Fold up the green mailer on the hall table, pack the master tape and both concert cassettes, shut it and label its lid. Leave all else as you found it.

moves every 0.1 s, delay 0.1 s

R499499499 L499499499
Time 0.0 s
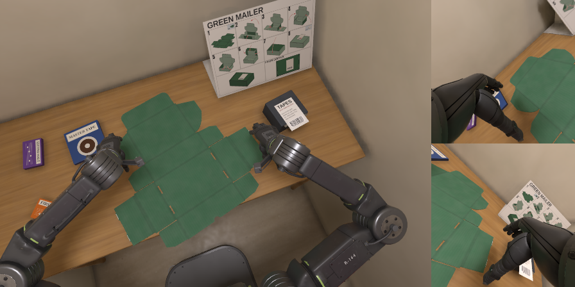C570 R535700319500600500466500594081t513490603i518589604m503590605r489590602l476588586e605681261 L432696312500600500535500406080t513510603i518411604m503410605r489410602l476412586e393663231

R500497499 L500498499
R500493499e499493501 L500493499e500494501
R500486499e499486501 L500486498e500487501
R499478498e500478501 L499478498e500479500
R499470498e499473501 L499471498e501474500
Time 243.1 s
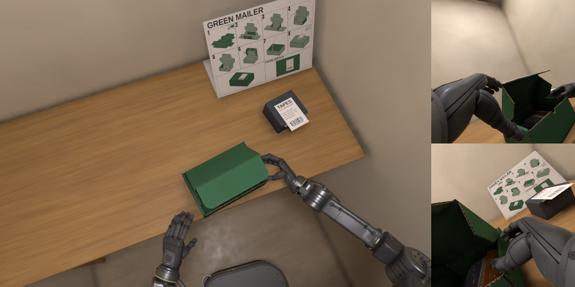C570 R540726308403522506506499600044t512511605i517568605m503568605r490568602l477569592e632702231 L485707257545554571510576436080t513511603i518411604m503410605r489410602l477412586e433694146

R501501502501504500500 B495483517
R501501502501505500500 B495484516
R501501502501505500500 B494484516
R501502501500504500500 B494485516
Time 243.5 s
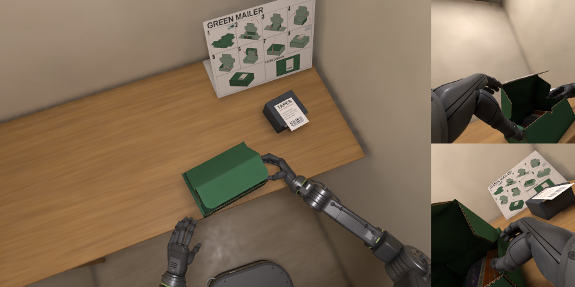C570 R540726308402521506505498600044t512511605i517568605m503568605r490568602l477569592e634704232 L488707254542554573513576436080t513511603i518411604m503410605r489410602l477412586e439694142

R501501501500504500500t494500499 B495485515
R501502501501504500500 B495486514
R501502502501504500500 B495486514
R502501501501504500500 B496488513
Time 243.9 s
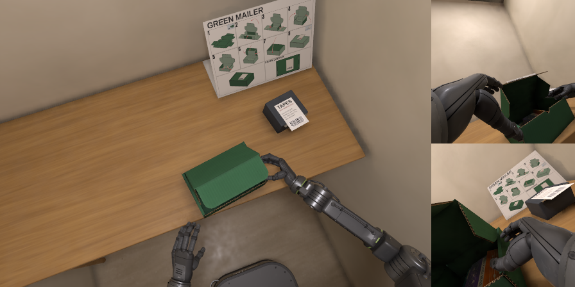C570 R540726308402521506506499600044t512511605i517568605m503568605r490568602l477569592e635708232 L490707251539554574516576437080t513511603i518411604m503410605r489410602l477412586e446694137

R502501501 B496488512
R501502501501503500500 B496489510
R501501501501503500500 B497490510
B497492509
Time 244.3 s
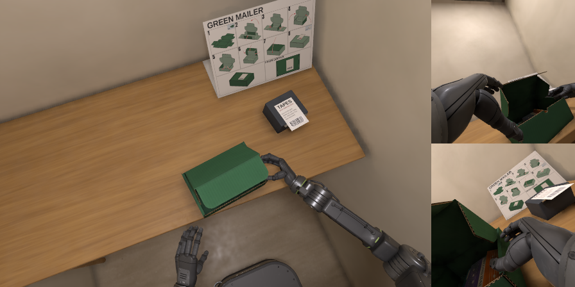C570 R540726308403521506506498600044t513511604i517568605m503568605r490568602l477569592e636711232 L493707249536554576518576437080t513511603i518411604m503410605r489410602l477412586e454694132

R501501500500502500500 B497493508
R501501500 B498494506
R501501500501502500500 B499495505
B499496503
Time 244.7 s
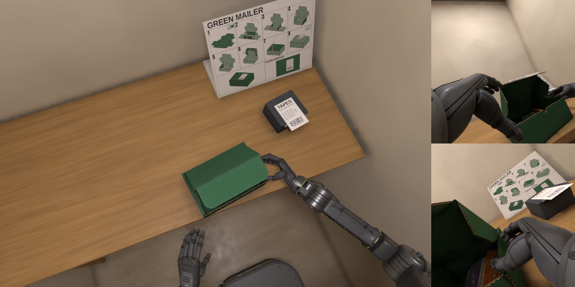C570 R540726308402521506506499600044t512511604i517568605m503568605r490568602l477569592e636712232 L494707247535554577519576438080t513511603i518411604m503410605r489410602l477412586e457694130

B499498502
hold
hold
hold
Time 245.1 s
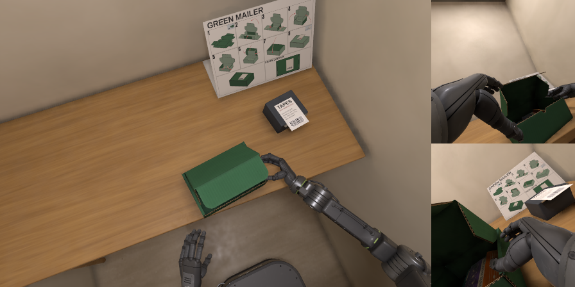C570 R540725308403521507507498600045t512511604i517568605m503568605r490568602l477569592e636712232 L494707247534554577520576438080t513511603i518411604m503410605r489410602l477412586e458694130

hold
R501500500500500500500
hold
hold
R501500499t495501500
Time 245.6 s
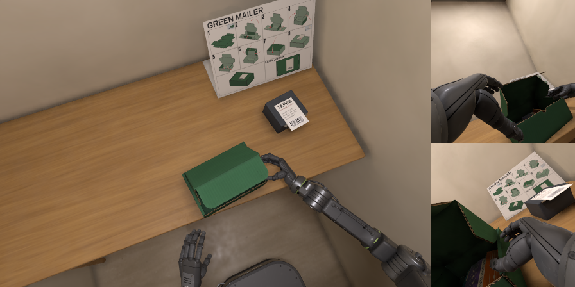C570 R540725309403521507507499600045t512510604i517568605m503568605r490568602l477569592e636712232 L494707247534554577520576438080t513511603i518411604m503410605r489410602l477412586e458694130

hold
hold
Rt496501499
hold
Rt497501499
hold
hold
Rt497500500
Rt498500500
hold
Rt498500500
hold
hold
hold
hold
Rt498500500
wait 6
Rt498500500
hold
hold
hold
Rt498501500
hold
hold
hold
hold
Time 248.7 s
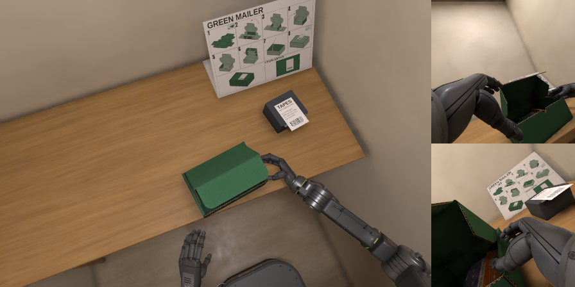C570 R540725308403521507507498600044t513511605i517568605m503568605r490568602l477569592e636712232 L494707247534554577520576438080t513511603i518411604m503410605r489410602l477412586e458694130

hold
Rt498500500
hold
hold
hold
Rt498501500
hold
hold
hold
hold
hold
Rt498501499
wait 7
Rt497500500
hold
Rt497499501
hold
hold
hold
hold
Rt497501499
hold
hold
Rt497501499
hold
hold
hold
hold
Rt497500500
hold
hold
hold
Rt497500500
hold
hold
hold
Rt497500500 L510503506497496505500
L518508512494492510500
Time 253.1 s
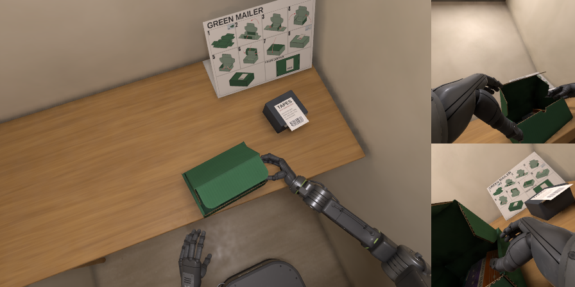C570 R540725308403521507507498600044t513511604i517568605m503568605r490568602l477569592e636712232 L494707247534554577520576438080t513511603i518411604m503410605r489410602l477412586e457694130

R501500500 L524514516490488514500
L526517517487487516500
L528518517486487517500
L529518517486488517500
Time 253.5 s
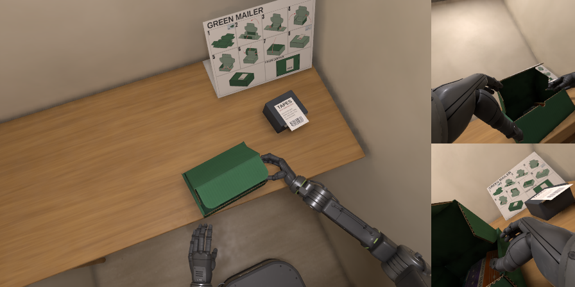C570 R540725309403522507507498600044t512511605i517568605m503568605r490568602l477569592e636712232 L500711252516564575518573434080t513511603i518411604m503410605r489410602l477412586e455697144

L530518518487488517500e527534547
L531517521487488516500e534535550
L534517526487489515500e541534554
L536517533487491512500e546531557
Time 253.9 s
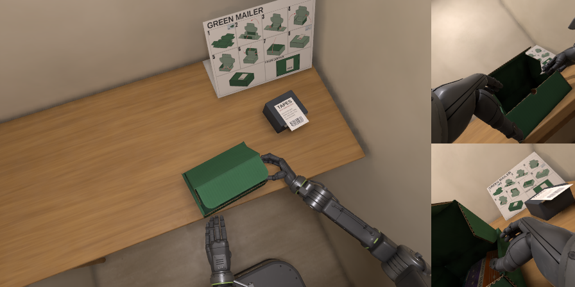C570 R540725309403522507507498600044t512511605i517568605m503568605r490568602l477569592e636712232 L508716257497574567515567427080t513511603i518411604m503410605r489410602l477412586e462705155

L537516539488494508500e546523557
L536515543490497504500e543515555
Rt497501500 L533515546491499501500e539508552
L529516548490500499500e536502550
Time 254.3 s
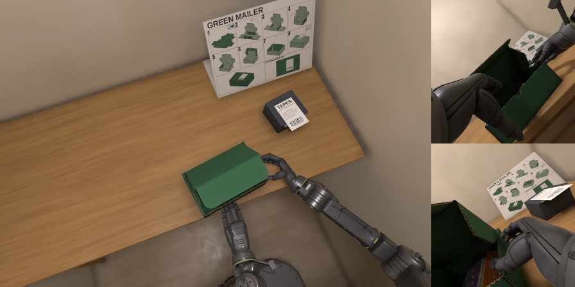C570 R540725309403521507507499600045t513510605i517568605m503568605r490568602l477569592e636712231 L520723270483582555515557419080t513511603i518411604m503410605r489410602l477412586e479714176

L523519550487500497500e532496550
L515522550484500496500e528491549
L506525548481500496500e522486547
Rt498502500 L499525542480500496500
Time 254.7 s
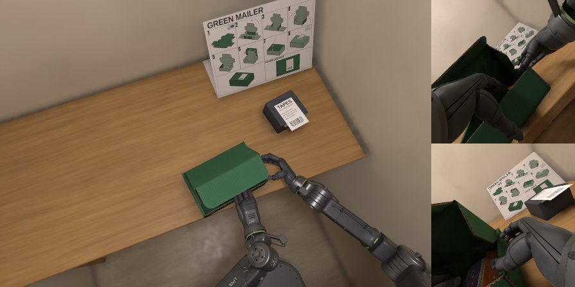C570 R540725309403521507507498600045t512510605i517568605m503568605r490568602l477569592e636712231 L526729284484588544516547413080t513511603i518411604m503410605r489410602l477412586e487713188

L495521529484500496500
L495516516489500497500
L495512506493500497500
Rt497502499 L496509501495500498500
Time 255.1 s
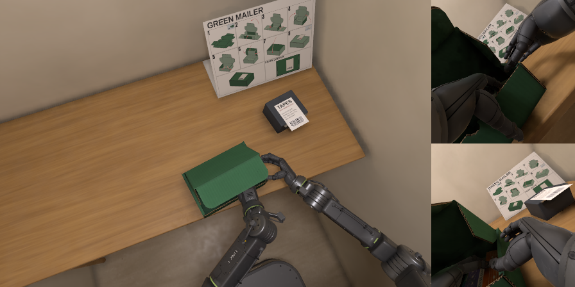C570 R540726309403521507507499600045t513510605i517568605m503568605r490568602l477569592e636713231 L526737294487596526517528406080t513511603i518411604m503410605r489410602l477412586e492709199

L497507499
hold
hold
hold
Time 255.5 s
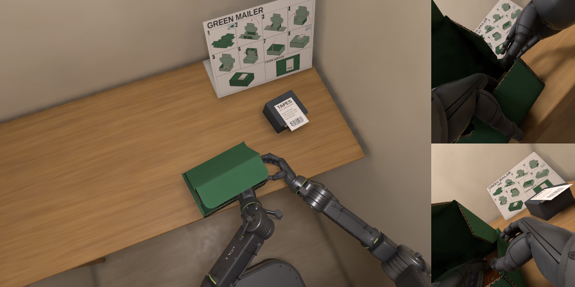C570 R540726309403521507507498600044t513511604i517568605m503568605r490568602l477569592e636713231 L526739294489597523517524405080t513511603i518411604m503410605r489410602l477412586e492709199

Rt496501500
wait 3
Lm500501500
hold
hold
L500501499
L499502499
L495502497
L491501495
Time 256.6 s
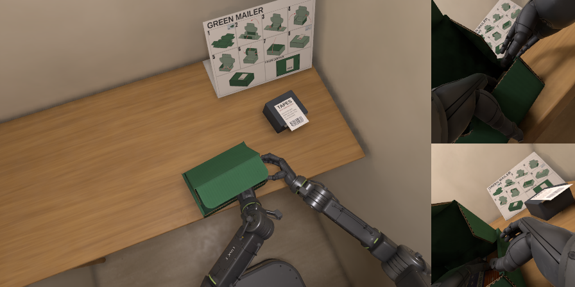C570 R540725309403521507507498600044t513511604i517568605m503568605r490568602l477569592e636713231 L526739294489597523517525405080t513511603i518411604m503410605r489410602l477412586e491709199

Rt496501500 L488501493
L487501492
L486501492
L487500492m499503501
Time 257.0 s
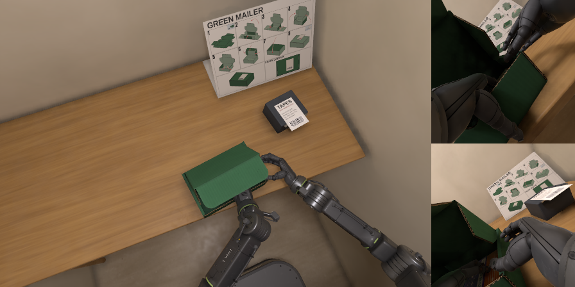C570 R540725309403521507507498600044t513511605i517568605m503568605r490568602l477569592e636713231 L522739293488597523517525405080t513511603i518411604m504409605r489410602l477412586e489710197

L490500494
hold
Li499501500m500504501
Li499503500
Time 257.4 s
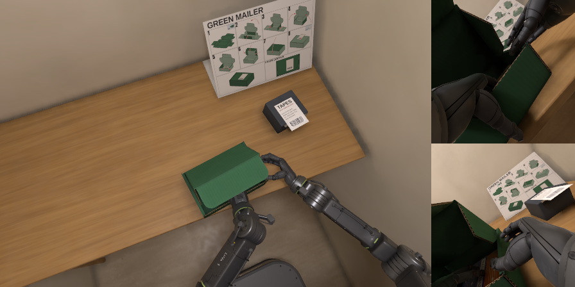C570 R540725309403521507507498600044t513511605i517568605m503568605r490568602l477569592e636713232 L520739291489597523517525405080t513511603i518411604m503409605r489410602l477412586e487710195

Li499504501
Li500506502
L499501499i500507502
Li500508502m499504501
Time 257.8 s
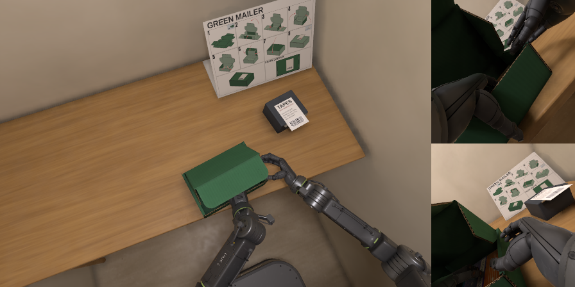C570 R540725309403521507507498600044t512511605i517568605m503568605r490568602l477569592e636713232 L520739291488597523517525405080t513511603i517414605m504410605r489410602l477412586e487710195

hold
Rt497501499 Li500508502
Li500509502
Rt497500499 L500501499i500509502
L503499501
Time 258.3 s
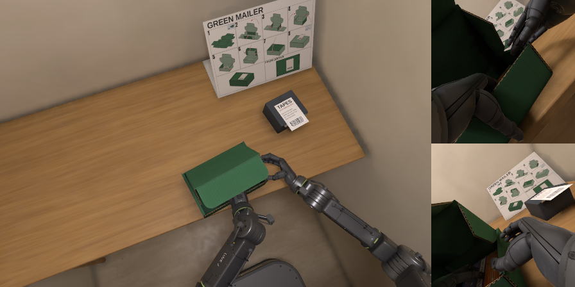C570 R540725309403521507507498600043t513512604i517568605m503568605r490568602l477569592e636713232 L519739291488596524517525405080t513510603i517416605m503411606r489410602l477412586e487710195

L508496503499500499500
L512495506499500497500m501501500
R500501498 L516496508500500496500m501498499
R500502498 L516499509500501496500i502504501
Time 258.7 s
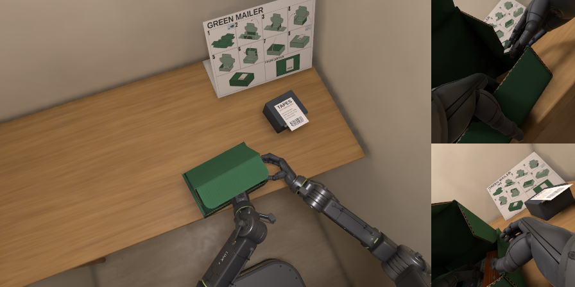C570 R540725309403521507507498600044t513511604i517568605m503568605r490568602l477569592e636713232 L521738292489597523518525405080t513510603i516421606m503413606r489410602l477412586e488709196

Rt497500500 L517503509i502502501m500497500
L513506506500501498500i503500500
R498502498 L509508504500501498500i505497500m500499500e504498504
L506508502i508494499
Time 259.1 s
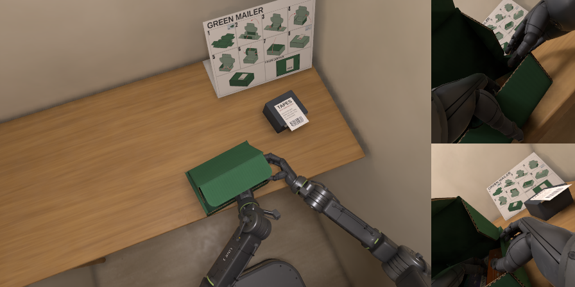C570 R541726308403522507507498600045t511512604i517568605m503571605r490568602l477569592e636713231 L525738295492597524519525405080t513510603i511425607m503410606r489410602l477412586e492709199

Rm500495500 Li510496500
Rt499499501m500493500 Li511496500
Rm500492500 Li512495500
Rm500491500 Li512497500
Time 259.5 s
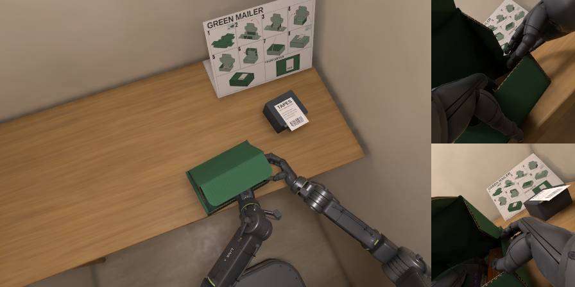C570 R541726308403522508508498600047t511511605i517568605m504573605r490568602l477569592e636713231 L525739294493597525520526406080t513510603i512422606m503410605r489410602l477412586e491709199

Rt500499500m500490500 Li513495499
Rm500489500 Li514495499
Rm500488500 Li514495500
L504505502i514496500
Rt501500500m500486499 Li513497500
L501505500i513497500
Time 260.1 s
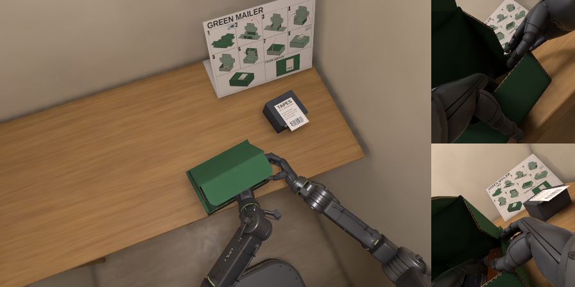C570 R541726309403522508508498600047t512510605i517568605m504573606r490568602l477569592e636713231 L525739294493596525520526406080t513510603i513421606m503410605r489410602l477412586e491709199

Rm499485498 L497505498i514498500
Rm499484498 L494505496i514498500
Rt500501499 L492505495i514499500
Rm500484497 L491504494i512501500
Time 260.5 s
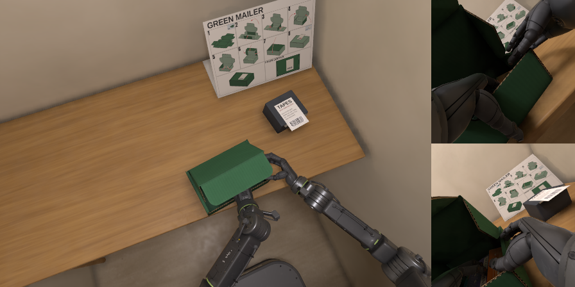C570 R541726309403521508508498600046t513510605i517568605m503571606r490568602l477569592e635713231 L524739294493597525520526406080t513510603i519419606m503410605r489410602l477412586e489710197

Rt499501499m500484497 L490504494
Rm500484497 L492504495i507504501
Rm500484497 Li504505501
R496500496t498501500 Li500506501
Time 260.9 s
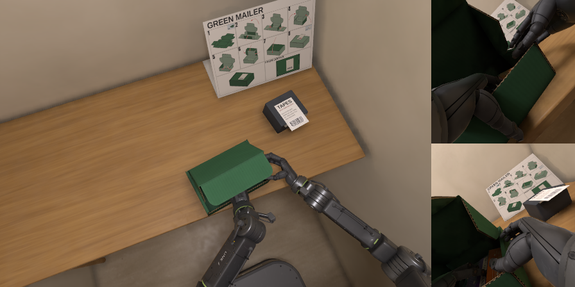C570 R541726309403521508508498600045t514511604i517568605m503569605r490568602l477569592e635713231 L521739293493597525519526405080t513510603i528416605m504410605r489410602l477412586e487710195

Li498506501m500501500
Li496507502
Rm501486496 Li496507502
Rt497502500m502486496 Li495508502
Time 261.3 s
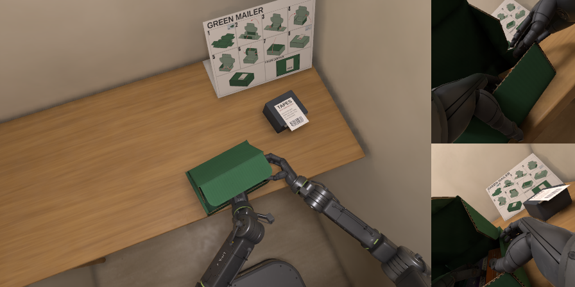C570 R541726309403522508508498600044t514510604i517568605m502567605r490568602l477569592e635713231 L521739292494597525518526405080t513510603i526417606m504410605r489410602l477412586e487710195

Rt497502501 Li495507502
Rm502488497 Li495507501
Rm501489498 Li495507501
Rt496503500m501492499 Li495506501
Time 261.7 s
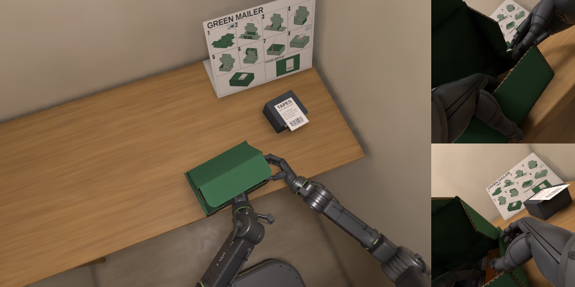C570 R541726309403522508508498600043t514510605i517568605m504562604r490568602l477569592e635713231 L521739292494597525518526405080t513510603i522418606m504411605r489410602l477412586e486710195

Li495506501
Rt495503499m500495499
Rt495503499m500496499 Li495508501
Rt495503499m500497500 Li495508501
Rm500498500 Li495507501
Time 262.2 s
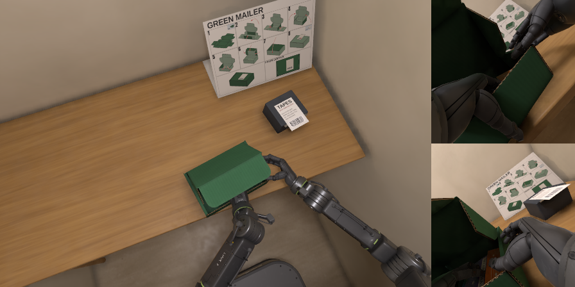C570 R541726308403522508508499600041t514511605i517568605m504562604r490568602l477569592e635713231 L521739292494597525518526405080t513510603i519418606m504411605r489410602l477412586e487710195

Rt495502499m500499500
Rt494502499m500500501
Rm500501501
Rt494501500m500502501 Li499507501
Rm500503501
Rm500504501 Li500507501
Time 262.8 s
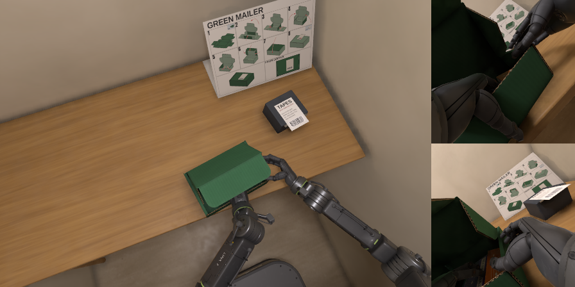C570 R541726308403522508508499600041t513512604i517568605m503563604r490568602l477569592e635713231 L521739292494597525518526405080t513510603i516417606m504411605r489410602l477412586e487710195

Rm500504501
Rt494500499
Li500507502
hold
